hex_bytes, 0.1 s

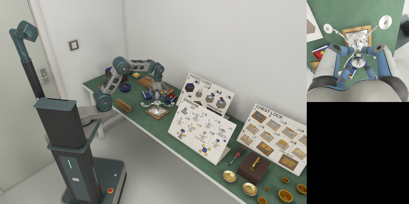R 36 1042 1399, 0 100 0, -99 0 14, 35, tips 0 -27 157, 27 0 157, 0 27 157, -27 0 157. Base. Camera 2001, 0 62 79, 100 0 0

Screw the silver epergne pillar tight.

800800800800800800D5E800800800800800800800800800800800800800800800
